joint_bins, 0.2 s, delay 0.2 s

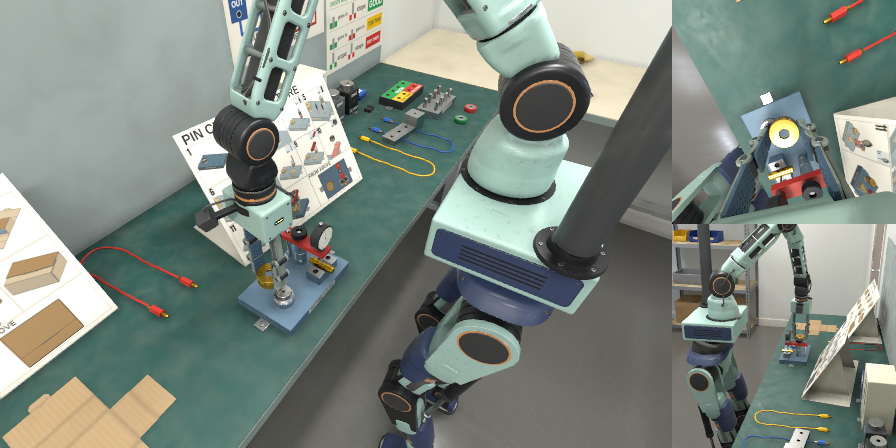R joints -14 40 30 121 -41 29 -5, 347 260 95, 0 0 -100, 98 -18 0, 46. Torso joints 437. Base. Camera 14 589 636, 37 -63 -68, -86 -51 1

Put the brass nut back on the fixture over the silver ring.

139 133 144 133 107 134 71 68 128 128 128 128
